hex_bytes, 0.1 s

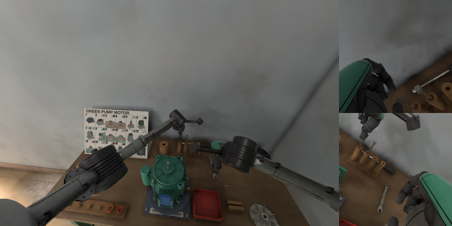R 166 429 284, 1 100 0, 19 0 98, 12, tips 17 28 106, 17 66 108, 6 43 74, -10 40 66, -21 39 60. L 65 526 544, 1 100 0, -11 1 -99, 10, tips 17 -29 106, 18 -64 108, 6 -43 75, -10 -40 66, -22 -38 60. Base. Camera 692, 0 57 82, 100 0 0

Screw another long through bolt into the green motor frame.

800800800800800800DF18008008008008008008008008008008008008008008007FA800829800800800E5B800800800800800800800800800800800800800800800800800800
